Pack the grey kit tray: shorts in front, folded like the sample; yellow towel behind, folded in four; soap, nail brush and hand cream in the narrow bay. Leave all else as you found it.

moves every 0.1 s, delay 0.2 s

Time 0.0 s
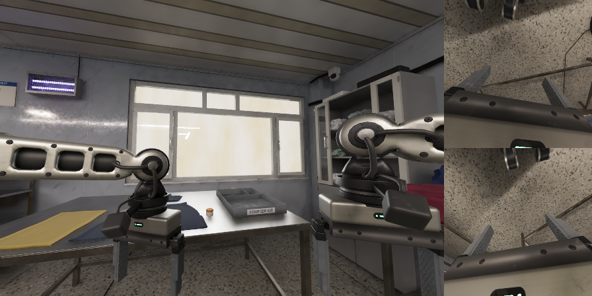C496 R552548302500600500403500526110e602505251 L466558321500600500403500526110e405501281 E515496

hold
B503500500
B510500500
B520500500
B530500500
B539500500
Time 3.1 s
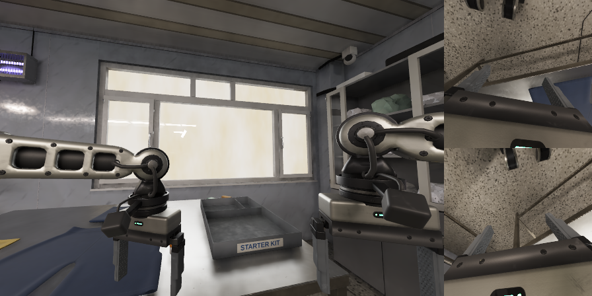C498 R552547302500600500403500525110e602505251 L465558320500600500403500525110e405500280 E515498

E484608
E485603
E489577
hold
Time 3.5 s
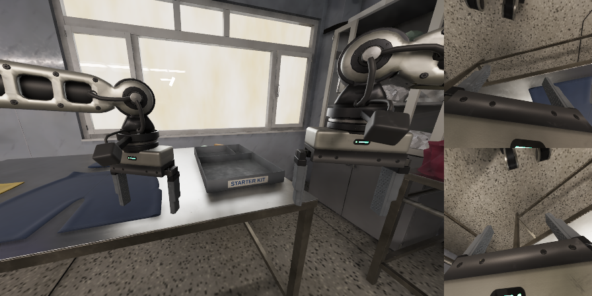C518 R547538304500600500402500520110e600496256 L460549317500600500402500520110e403491274 E512518

hold
hold
hold
hold
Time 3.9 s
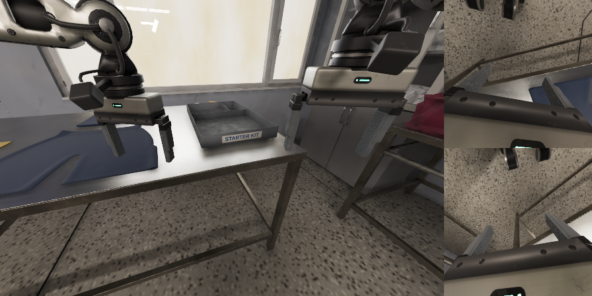C530 R545533306500600500402500517110e599491259 L458544317500600500401500517110e401486272 E510530

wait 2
B500500503
B501500511
B504500522
B507500535
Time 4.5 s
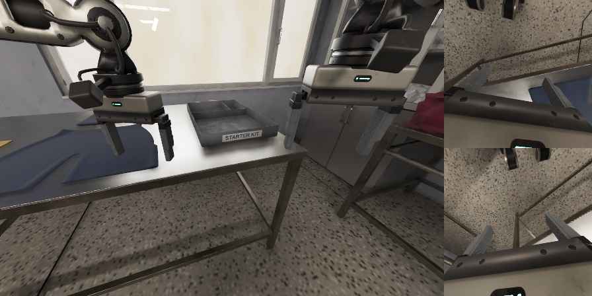C530 R545533306500600500401500517110e599491260 L458544317500600500401500517110e401486272 E510530

R499500501 L499500500 B509500546
B510501556
R499500500 B511501564
B513501571
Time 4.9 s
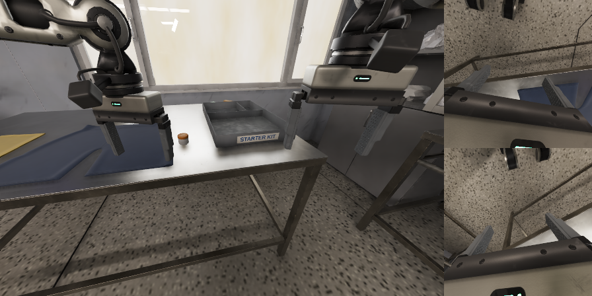C530 R545533306500600500401500517110e600491257 L457544317500600500401500517110e402486273 E510530

B514501576
B514501579
R499500500 L499500500 B514501580
B514501579
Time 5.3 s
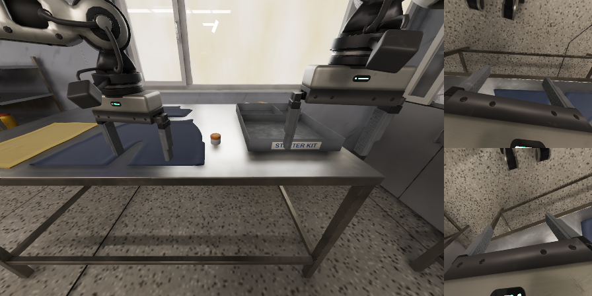C530 R545533306500600500401500517110e600491256 L457544317500600500401500517110e402486274 E510530

B514501576
B513501571
B512501564
B510500556
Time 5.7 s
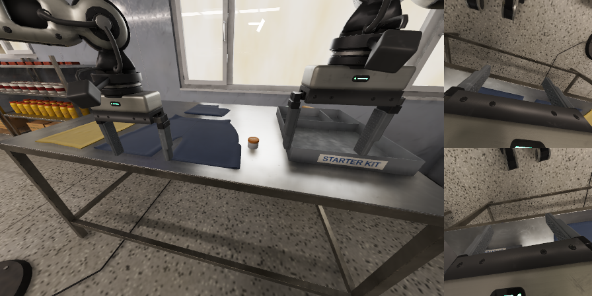C530 R545533306500600500401500517110e600491256 L457544317500600500401500517110e402486273 E510530

R501500500 B508500546
L501500500 B506500536
B504500524
B502500512
